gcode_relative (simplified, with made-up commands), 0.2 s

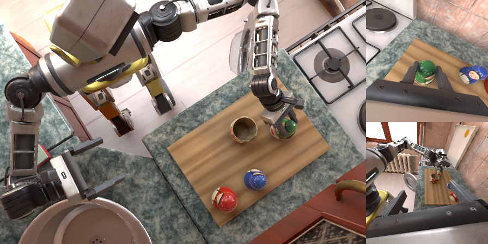R 342 -85 350, -1 93 -37, 93 14 33, 110. L 494 443 121, 70 27 -66, 37 -93 1, 44. Base. Camera 433 79 1065, -12 6 -99, 47 88 0

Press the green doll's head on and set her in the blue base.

T2 G91 G1 X0.2 Y0.0 Z-6.8 A0.0 B0.0 C0.0 S34.0
